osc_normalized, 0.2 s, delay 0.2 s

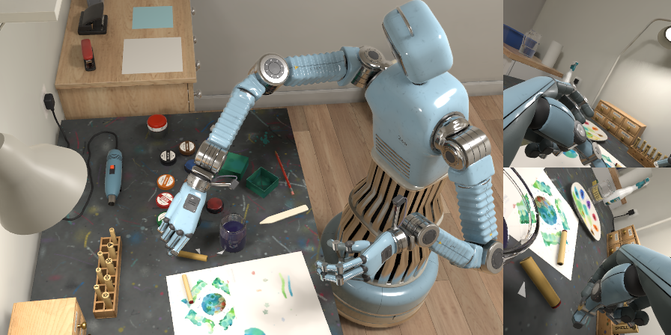R 825 -60 58, 28 -34 -90, 69 72 -6, 7, tips 17 66 126, 17 111 127, 7 70 81, -9 63 72, -21 60 63. L 559 225 160, 57 -76 -31, -82 -52 -23, 75, tips 16 -43 128, 26 -135 127, 6 -135 127, -9 -63 71, -21 -61 63. Camera 1113 694 1216, -38 -56 -74, -84 53 4

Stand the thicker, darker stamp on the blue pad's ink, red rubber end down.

[-0.094, 0.088, -0.060, 0.000, 0.000, 0.000, 0.87, 0.000, 0.000, 0.000, 0.000, 0.000, 0.000, 0.000, 0.000, 0.000, 0.000, 0.000, 0.000, 0.000, 0.000, 0.000, 0.000, 0.000, 0.000, 0.000, 0.000, 0.000, -0.39, 0.000, 0.000, 0.000, 0.000, 0.000, 0.000, 0.000, 0.000, 0.000, 0.000, 0.000, 0.000, 0.000, 0.000, 0.000]
